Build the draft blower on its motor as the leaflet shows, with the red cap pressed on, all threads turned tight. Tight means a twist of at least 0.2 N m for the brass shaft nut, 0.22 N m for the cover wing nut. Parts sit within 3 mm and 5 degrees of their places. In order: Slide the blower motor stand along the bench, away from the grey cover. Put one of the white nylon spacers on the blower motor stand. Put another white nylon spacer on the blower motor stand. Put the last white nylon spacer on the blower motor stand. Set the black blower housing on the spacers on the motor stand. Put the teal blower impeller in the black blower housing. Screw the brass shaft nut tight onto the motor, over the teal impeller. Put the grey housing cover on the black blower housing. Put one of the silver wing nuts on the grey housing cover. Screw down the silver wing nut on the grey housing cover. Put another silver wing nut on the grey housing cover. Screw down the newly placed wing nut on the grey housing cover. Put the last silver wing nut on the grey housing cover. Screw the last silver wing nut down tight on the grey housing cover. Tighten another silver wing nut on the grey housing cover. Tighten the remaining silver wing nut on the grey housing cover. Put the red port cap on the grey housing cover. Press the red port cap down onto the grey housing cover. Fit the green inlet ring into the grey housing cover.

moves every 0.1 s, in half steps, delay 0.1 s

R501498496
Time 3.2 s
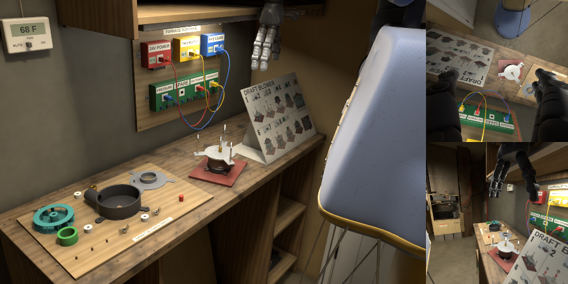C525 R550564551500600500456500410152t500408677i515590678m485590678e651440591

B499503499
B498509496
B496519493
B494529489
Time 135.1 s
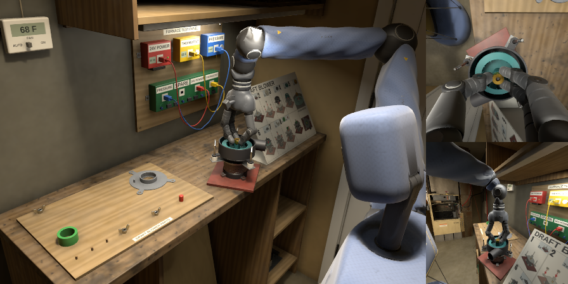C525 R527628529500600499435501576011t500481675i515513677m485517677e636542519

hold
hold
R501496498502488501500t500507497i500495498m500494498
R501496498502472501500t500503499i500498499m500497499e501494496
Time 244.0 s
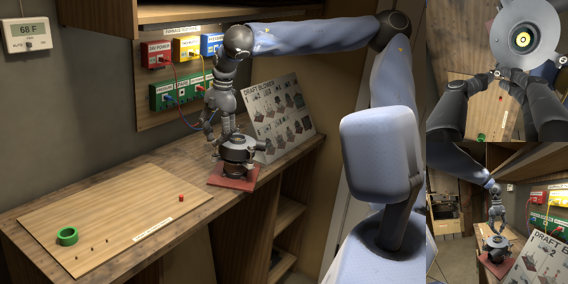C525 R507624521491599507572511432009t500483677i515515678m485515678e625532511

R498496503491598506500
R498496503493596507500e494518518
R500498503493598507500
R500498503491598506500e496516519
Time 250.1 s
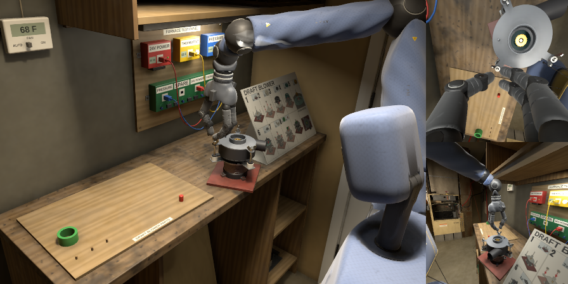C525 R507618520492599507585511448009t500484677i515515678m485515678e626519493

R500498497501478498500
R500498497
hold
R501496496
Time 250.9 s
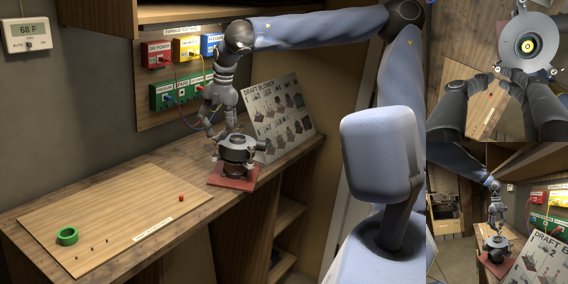C525 R507620521492599507592510462009t500484677i515515678m485515678e626524500

R500518500500510500500e497536545
R498508496498538503500e497534542
R497502498495566504500e495526531
R496498499494578505500
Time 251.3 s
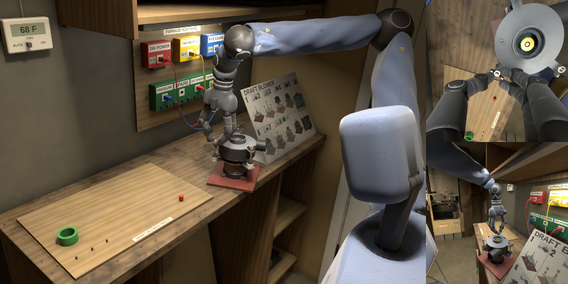C525 R507624521492599507583511445009t500484677i515515678m485515678e626531509

R496498499494570505500
R500496500496540502500
hold
R501498498500502500500
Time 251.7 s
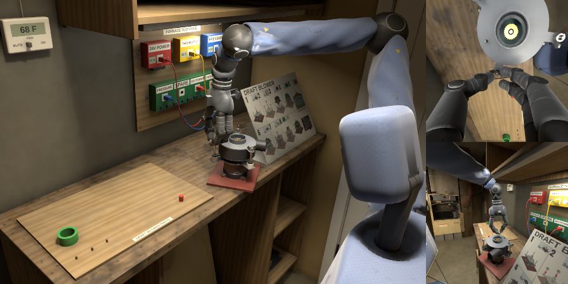C525 R506624521492599507555510417009t500483677i515515678m485515678e625534513

hold
hold
hold
Ri500499500
hold
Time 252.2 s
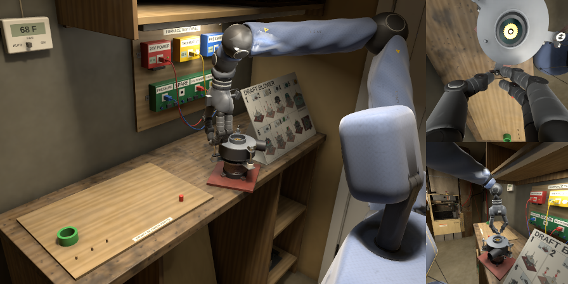C525 R506624522492599507554510417009t500483677i515515678m485515678e625534513

hold
hold
hold
R501498498500516500500e500500500
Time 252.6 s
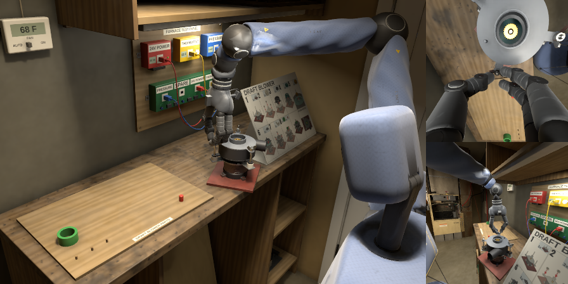C525 R506624522492599507554510417009t500483677i515515678m485515678e625534513

R501498498499528502500
R501498498499522502500
Ri500499500
hold
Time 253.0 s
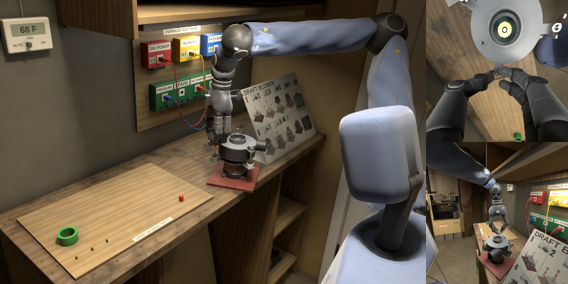C525 R506624522492599507542510410009t500483677i515515678m485515678e625534513

hold
R503498500499518502500
R503498500499530502500
R503498500497524500500t500501499
Ri500498499
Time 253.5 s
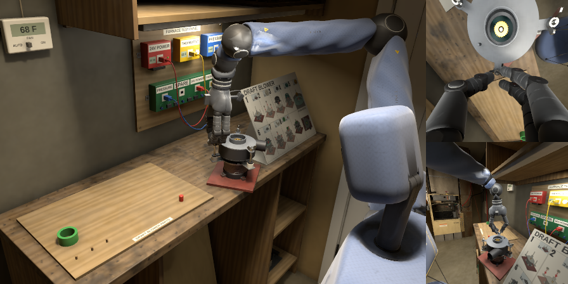C525 R506624522491599507533510406009t500483677i515515678m485515678e624535514

hold
hold
R503496500499518502500e502502501
R503496500498530503500t500502500
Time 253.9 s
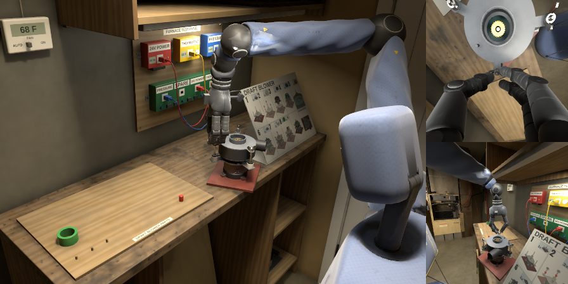C525 R506624522492599507530509405009t500483676i515515678m485515678e624535514

R503498500499524502500
hold
hold
hold
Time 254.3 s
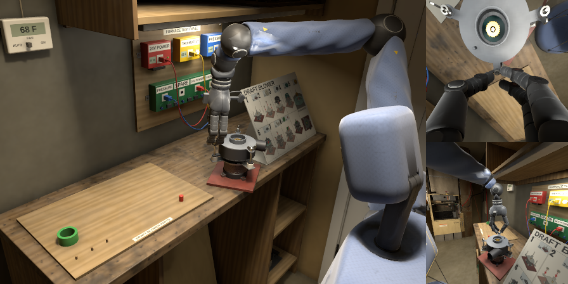C525 R506624522492599507519509402009t500483677i515515678m485515678e624535514

R502498497500490500500
R503496495503470500500
R503496495504462498500e506494495
R503494495504462498500t500502499
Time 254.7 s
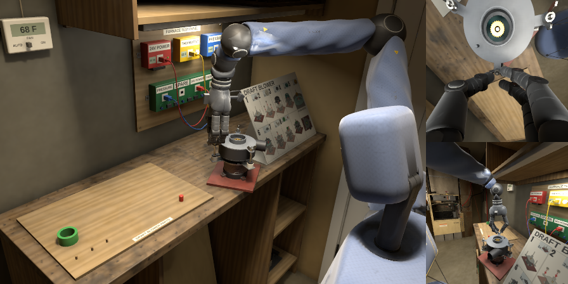C525 R506624522491599507532509406009t500483677i515516678m485515678e624535514

R503478495502476497500
R504462498501492498500i500500501
R509464504
R522474518502502501500t500499500i500501500
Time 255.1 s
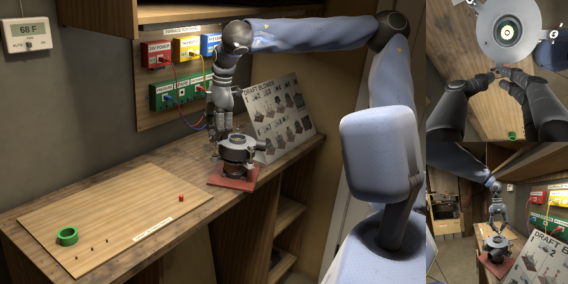C525 R507620522492599507548510413007t500485676i515514678m485515678e625532511

R543482546502506504500e547512507
R563486570504508505500e568520512
R572492586504508505500e572530517
R562500589504508505500e561534521
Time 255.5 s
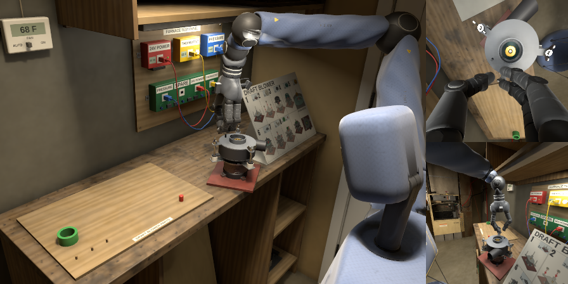C525 R515616532490599508545512411008t500484676i515515678m485515678e635534512

R545506574505508503500e543528519
R529506553e525520513
R514502525503502500500e511512508
Re505504503
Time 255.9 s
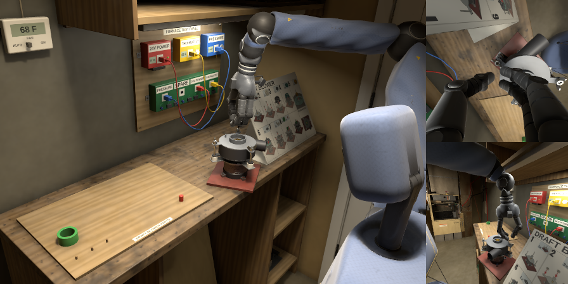C525 R526617548487599511540515410008t500484676i515515678m485515678e644540515

R500496497
hold
R500500497
R505508496500496500500
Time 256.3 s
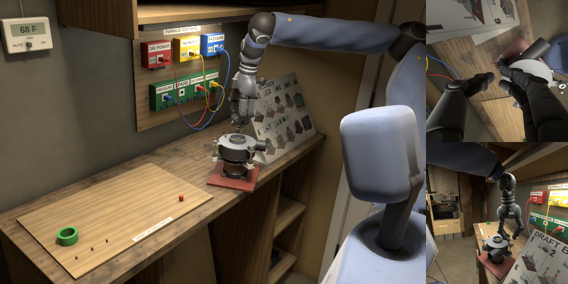C525 R526617549487599511540515410008t500484676i515515678m485515678e645540515

R510518497501492498500
R510524497
R504522498500504500500
R500510500495536504500
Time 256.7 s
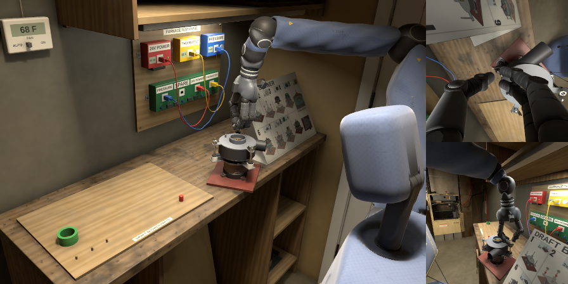C525 R528621549487599511543516411008t500484676i515515678m485515678e646542517

R497502500490570507500e500514514
R499498502489586509500
R500496503489590509500e500516514
R500498503487592511500
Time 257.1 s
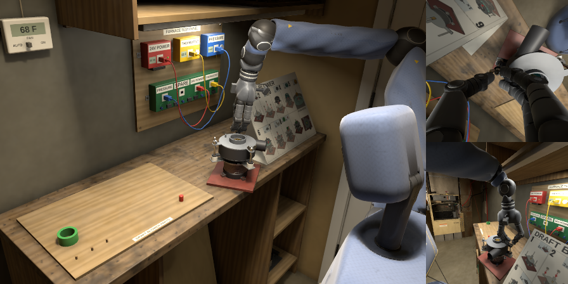C525 R527623550487599511501511401009t500484676i515515678m485515678e646544519

R502500504487590511500t500500501e501518516
R503500502487590511500
R504498501489592509500e502516514
R504498501489592509500
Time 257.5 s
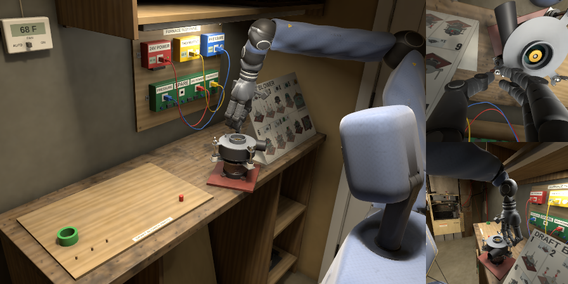C525 R528623551487599511438500421009t500483677i515515678m485515678e646547522

R504498501489590509500e503516512
R506498499487588511500e506512509
R506498499489584509500
R504498498494554505500i500500501e504506505
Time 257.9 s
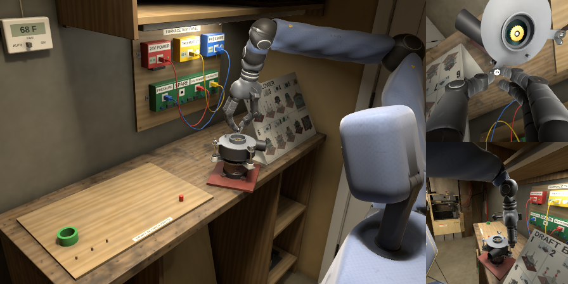C525 R529623552487599511403490478009t500483677i515515678m485515678e647549524

hold
hold
R501498498500500500500t500500499
R501498498500504500500
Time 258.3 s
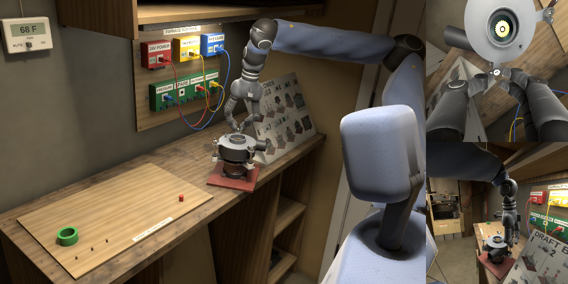C525 R529623552487599511401487502009t500483677i515515679m485515678e647550524

R502498497498524503500
R503498495494546505500i500500499e504504501
R503498495493556507500
R503496495493558507500t500501500e504502501
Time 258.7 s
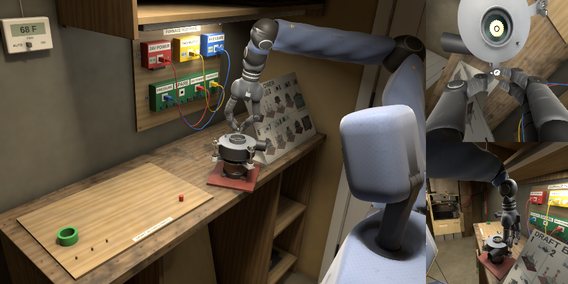C525 R530623552487599511403485519009t500483676i515515678m485515678e647550524

R503496495491558506500t500501500
R503496492494558505500e502502501
R502498494494558505500i500499500e504502501
R502496494493554507500
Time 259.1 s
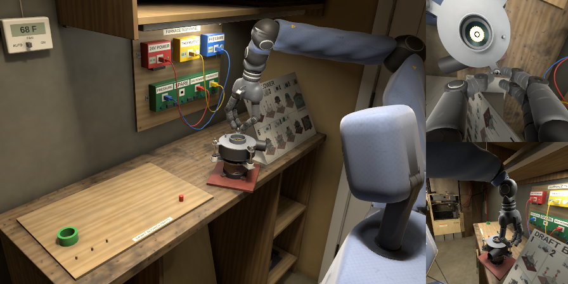C525 R530623552487599511421483559009t500483676i515516678m485515678e648550524

R501496496495532504500
R501496496499512502500e503502500
R500496497i500498500
hold
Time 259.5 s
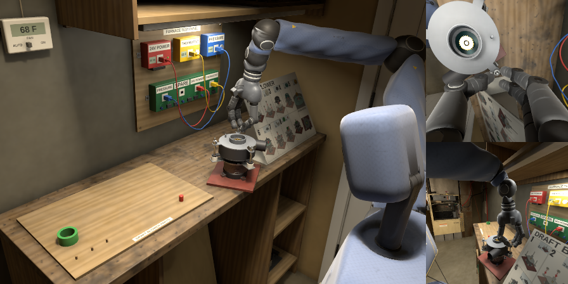C525 R531623551487599511439484577009t500483677i515516678m485515678e648550524

R500496497500498500500
R500496497501484498500
R497494498505472496500i500498499
R497488498505472496500
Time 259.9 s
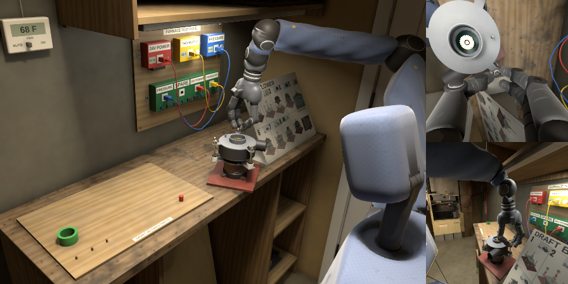C525 R531623551487599511435484574009t500483677i515515679m485515678e648550523

R498482496503482500500
R500472497500490500500i500501500e500488490
R501468498501492498500e497480483
R499476494504480498500e498484486
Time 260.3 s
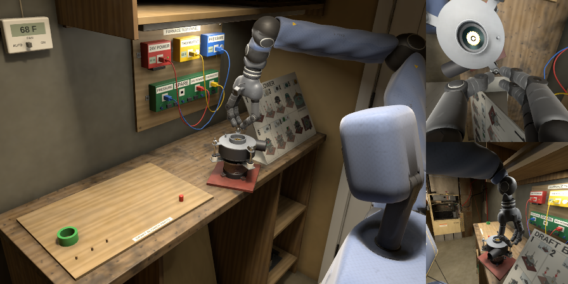C525 R530620551487599511424483563008t500484677i515514678m485515678e648548522

R499490494506460495500e500492493
R499496494509434491500e499494494
R497496493511412491500e499488487
R499496492513404489500e502480480
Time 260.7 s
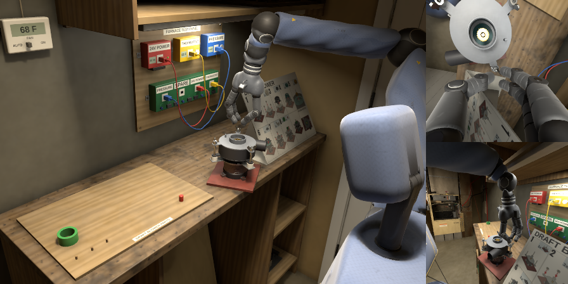C525 R530617551487599511409484537009t500484676i515515678m485515678e647544519

R501494491513402489500e501478478
R499494492513402489500e500484483
R499498494513400489500
R498498496513402489500e498488489
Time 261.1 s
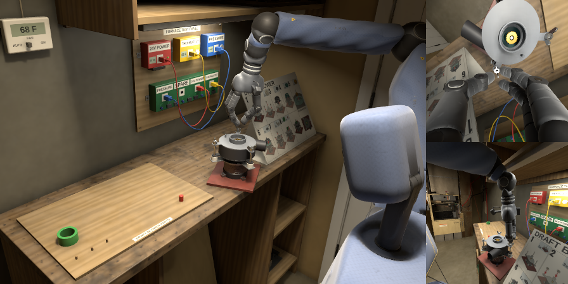C525 R530617550488599510407492465009t500484676i515515678m485515678e647539514

R497496493514402490500
R497496490514402490500e499486484
R499498494513402489500e497486483
R499496494513404489500
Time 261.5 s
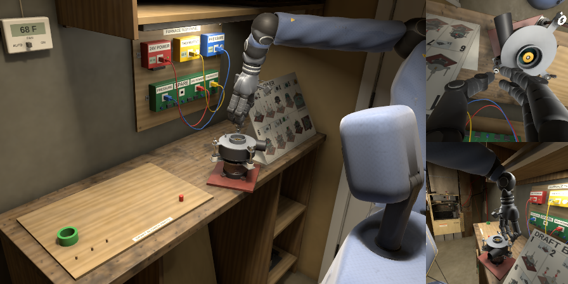C525 R529617549488599510454504411009t500484676i515515678m485515678e647536510

R497496493513404489500
R497498493511406491500e499502504
R497496493511406491500
R499498494511406491500e501504506
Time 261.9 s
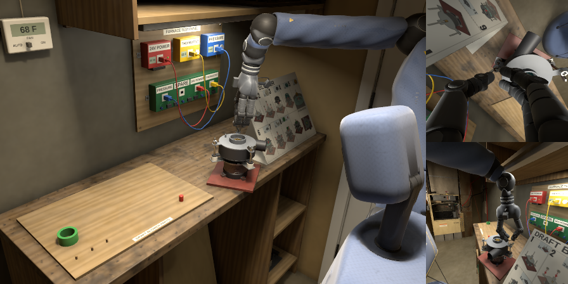C525 R529617548488599510524513404009t500484676i515515678m485515678e646534508

R497496493513406489500e498504506
R497498493511414491500e497508510
R497498493509434494500e501522526
R499498494505456496500e503534537
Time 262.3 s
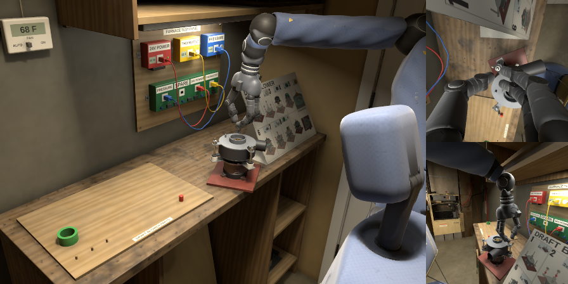C525 R528617548488599510580515442009t500484676i515515678m485515678e645534508

R500496497502478497500
R500496497
hold
hold
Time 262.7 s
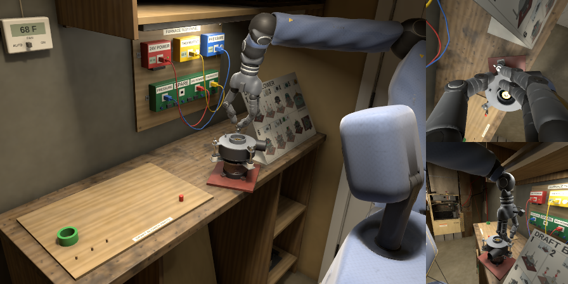C525 R528617547488599510591515461009t500484676i515515678m485515678e645537512

R503510502
R504524505502498501500
R502526504
R503520500499504502500
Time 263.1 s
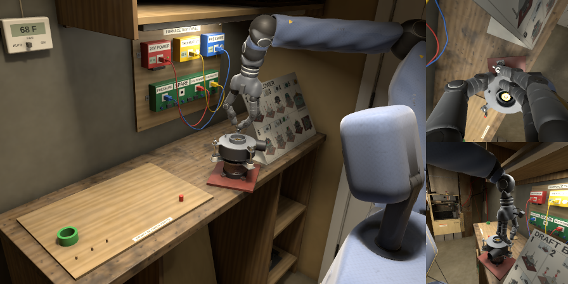C525 R528620548488599510591515461009t500484676i515515678m485515678e646539513

R500510497496534502500
R497502498494564505500
R494498498491576509500e497516515
R497496500490572507500
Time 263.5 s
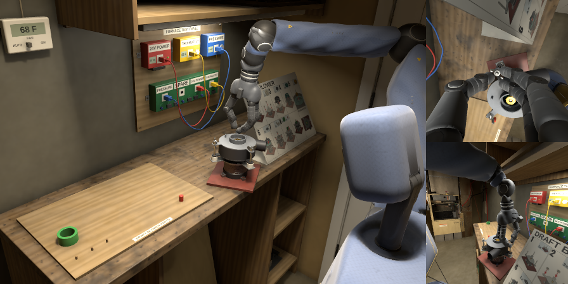C525 R528623548488599511579516440008t500484676i515515678m485515678e646541516

R500496500494546505500
hold
R502496497500504500500
Rt500499500
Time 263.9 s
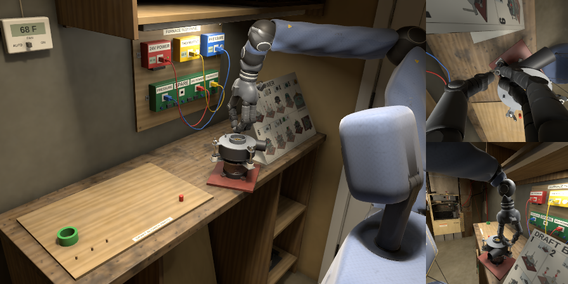C525 R527623549488599510553515416009t500484676i515515678m485515678e646543518

R501498498
R501498498500504500500
R501496498496524502500
R502496501495544504500e499506509
